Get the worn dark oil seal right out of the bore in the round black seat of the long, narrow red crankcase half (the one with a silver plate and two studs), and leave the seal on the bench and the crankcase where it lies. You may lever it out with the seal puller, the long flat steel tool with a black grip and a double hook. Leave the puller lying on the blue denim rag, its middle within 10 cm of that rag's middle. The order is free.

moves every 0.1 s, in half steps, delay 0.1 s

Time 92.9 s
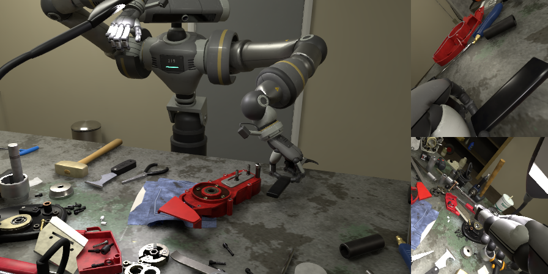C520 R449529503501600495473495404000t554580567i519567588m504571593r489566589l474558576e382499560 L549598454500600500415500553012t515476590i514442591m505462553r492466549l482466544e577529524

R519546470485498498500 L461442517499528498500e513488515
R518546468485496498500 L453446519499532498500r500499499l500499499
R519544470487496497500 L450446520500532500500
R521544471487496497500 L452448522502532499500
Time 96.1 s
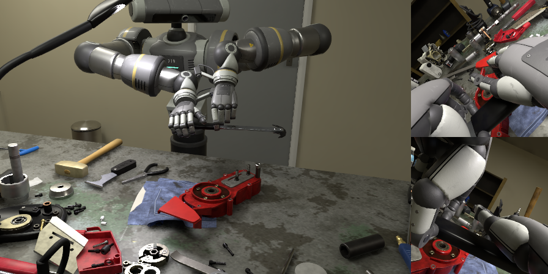C520 R493578468520587454480458412000t554580567i519558583m504560588r490555583l475549571e413536532 L508572471500600500512500599012t514476590i514442591m505462552r491464547l482465542e581521531

Ri500493492m500492491r500492491l501494493e502512499
Ri500494492m500493491r500493491l500495493
Ri500495492m500494491r500495491l500498497
R502500499i500495491m500494490r500495491l500501502
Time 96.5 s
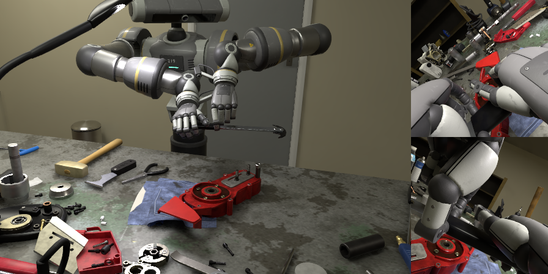C520 R494579468520587454480458412000t554580567i519549573m504550577r489546572l475542563e414538531 L508572471500600500512500599012t514476590i514442591m505462552r491464547l482465542e581521531

Ri500500501m500494490r500495490
Rm500494490r500495490
Rm500495490r500496490
Ri500500499m501500500r501500500l500499499
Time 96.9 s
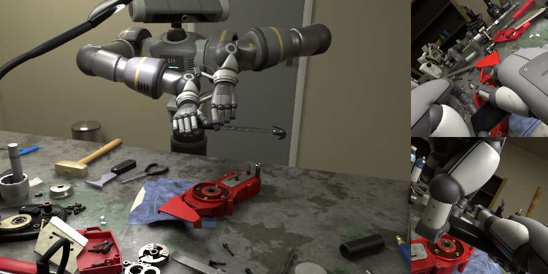C520 R494580468520587454480458412000t554580567i519548572m504543565r490540560l476544565e415538531 L508572471500600500512500599012t514476590i514442591m505462552r491464547l482465542e581521531

Rt499501499i500499498m500500499r501500500
Rt497502499m500500499r500500499
Rt495503499i500499498m499500499r499500499l500499499
Rt495502499i500499498m500500499r499500499l500499499
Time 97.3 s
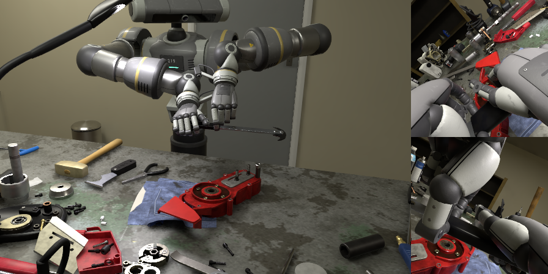C520 R494580468520587454480458412000t552581567i519547571m504542562r490539558l476543564e415538531 L507572471500600500512500599012t513476590i514442591m505462552r491464547l482465542e581521531

Rt496502499m500500498r500500498
Rt497501499i500499497m500500498r500500499l500499498
Rt498501500i500499497m500500498r500500499
Ri500499497m500500498r500500499l500499498
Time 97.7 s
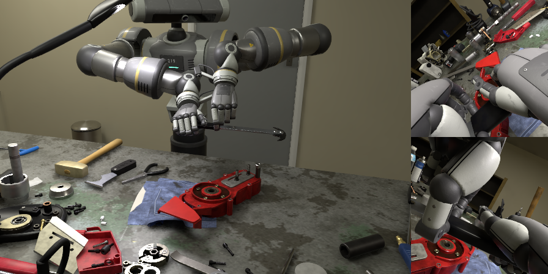C520 R494580468520587454480458412000t547583566i519546568m504542561r490539557l475542563e415538531 L507572471500600500512500599012t513476590i514442591m505462552r491464547l482465542e581521531

Rt499500500i500499497m500500497r500500498
Ri500499497l500499499
Ri500499497m500500497r500500498l500499499
Rt499500500i500499497m500500497r500500498
Ri500499497r500500498l500499499
Rm500500497r500500498l500499499
Ri500499497m500500497r500500498
Rr500500498l500499499
R501496502i500499497m500500497r500500498
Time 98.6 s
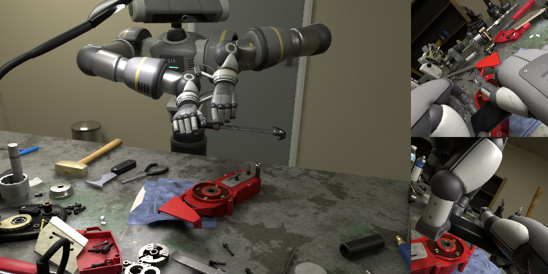C520 R494580468520587454480458411000t545584566i519543564m504541558r490539552l475539560e415538531 L507572471500600500512500599012t513477590i514442591m505462552r491464547l482465542e581521531

Rr500500498l500499499
Ri500499497m500500497
R501496502m500500498l500500498
Ri500499497l500500498
Ri500499496m500500497
Rl500500498 L500498500
Ri500499496m500500496r500501497
Ri500499496m500500496
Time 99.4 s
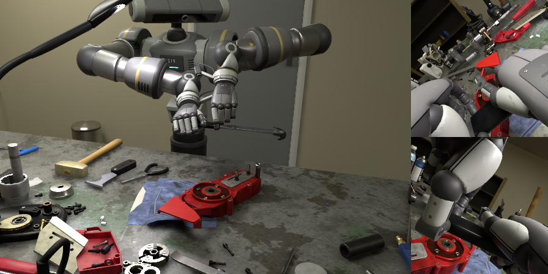C520 R494580468520587454480458411000t545584565i519542563m504540557r490539552l475539557e415538531 L508571471500600499512501599012t513477590i514443591m505462552r491464547l482465542e581521531

Ri500499496m500500496l500500498
Ri500499496m500500496r500501497 L500504500t502487494i502512495
Ri500499496m500500496 Lt501494498i501506498
Rl500500498 Lt500500501i500500501
Ri500499496m500500496 Lt500501500i500499500
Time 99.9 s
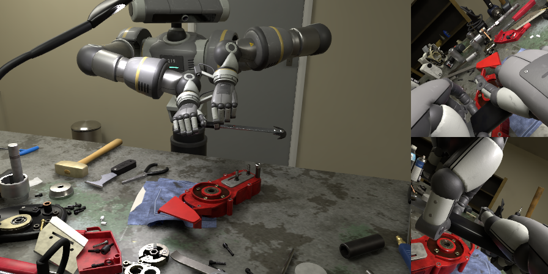C520 R494580468520587454480458411000t545584565i518540561m504539556r490539551l475539554e415538531 L508571471500600499512501599013t513477590i514443591m505462552r491464547l482465542e581521531

R501496502499498498500r500501497
Ri500499496m500501496l500500498 Lt500501499i500499499
Lt500502500i500498500
Rt502500500m500501497r500501498 Lt499507501i499494500m500500502r500501501l500501501
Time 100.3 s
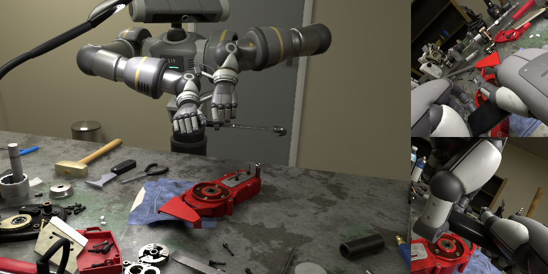C520 R494579468520587454480458411000t545584565i518539559m504539555r490538550l475539552e415538531 L508572471500600500512500599015t513479590i514441591m505462552r491464547l482465542e581521531

Rt505499501m500501498r500500499 Lt498510501i499492501m500501505r500502503l501502502
R498498501t507498501 Lt498510500r500501505l500501503
R498498501t507497501l500500499 Lt501504499m500500505r500501504l501502504
Li500499500m500500505l500501505
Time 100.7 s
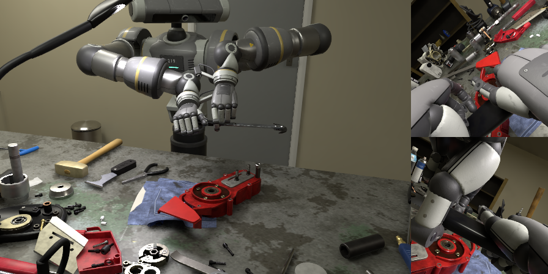C520 R494579468520587454480458411000t549583566i518538559m504539555r490538550l475539551e414538531 L508572471500600500512500599025t512487591i513435591m505463555r491466548l482466544e581521531

Ri501500497m500501497 Lr500499503
Rl500500499 L501492502m500501503r500499503
Ri500500496m500501496r499501497l500500498 L502482501t500499500m500500502
Ri500500496 L506472500l501500501
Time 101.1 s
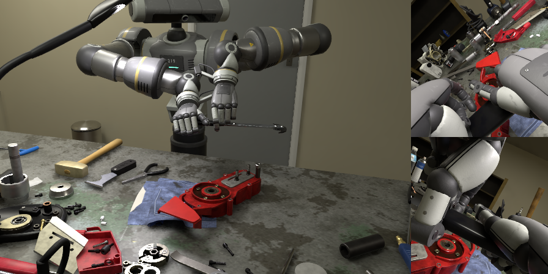C520 R494579468520587454480458411000t554581566i519538559m504539555r490538550l475539550e414538531 L508571471500600500512500599028t513489590i513433591m505463561r491465553l482467549e581520531

Rm500501496 L509462502m500500501r500501501
Ri500500496m500501496r500501497l500500499 L512450507
Rl500500499 L518438514
Ri500500496 L522430521
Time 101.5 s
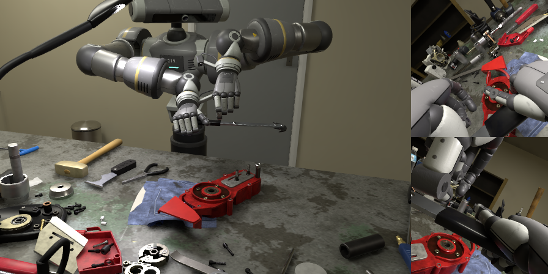C520 R494579468520587454480458411000t554581566i519538558m504538554r489538550l475539548e414538531 L510563472500600500512500599027t513488590i513433591m505463563r491466555l482467550e583519534

Rm500501496r500501497l500500499 L523428525
Ri500500496l500500499 L520436521
L517446518
Rl500500499 L511466511e506502507
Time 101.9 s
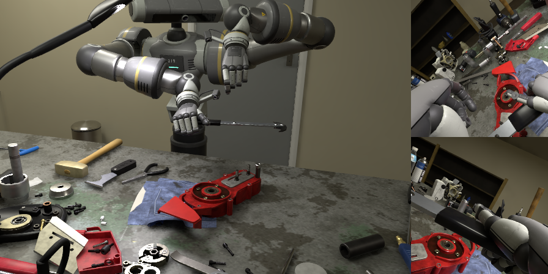C520 R494579468520587454480458411000t554581566i518537557m504538554r489537549l475539547e414538531 L514548477500600499512501599027t513488590i513433591m505463563r491466555l482467550e586516539

Ri500500496l500500499 L504486505
hold
Rm500501496l500500499
Li500501500
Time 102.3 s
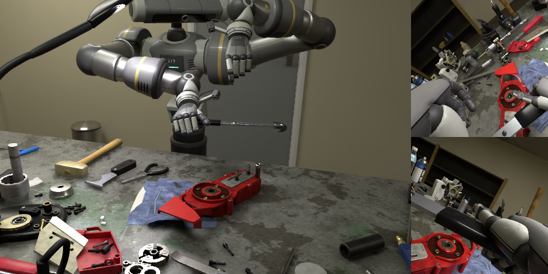C520 R494579468520587454480458411000t554581566i518537557m504538554r489537549l475539546e414538531 L516543478500600500512500599027t513488590i513433591m505463563r491466555l482467550e587517540

R499504504503504495500i501500496l500500499 L501494504t500496500i500504500
R496514509509508489500 L500484508t501496500i501505500
R495524518514510484500r500501497l500500499 L499476511t501496500i501505500
R494528522519514480500 L499472513i501505500
